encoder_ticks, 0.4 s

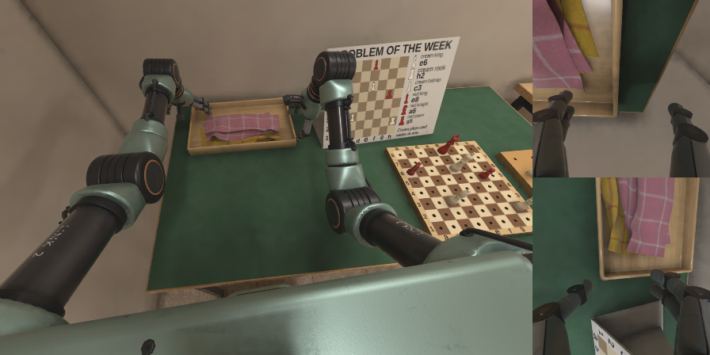R joints 36 -2 91 10 -110 4, 625 -185 89, 29 18 -94, 95 0 30, 80, tips 0 -49 146, 12 48 147, -12 48 146. L joints 60 -6 37 -6 -70 -87, 789 180 51, 46 1 -89, 2 100 3, 126, tips 0 75 146, 12 -74 147, -12 -74 146. Torso joints 612. Base. Head -9 57. Camera 124 -10 579, 53 -8 -84, -15 -99 0
2463,2030,3086,2157,798,2091,80,0,-49,146,12,48,147,-12,48,146,2736,1981,2468,1981,1250,1062,126,0,75,146,12,-74,147,-12,-74,146,612,0,0,2048,1951,2699

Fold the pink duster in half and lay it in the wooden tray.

2463,2030,3086,2157,798,2091,80,0,-49,145,12,48,147,-12,48,146,2739,1982,2438,1981,1279,1066,126,0,75,145,12,-73,147,-12,-73,147,612,0,0,2048,1951,2699
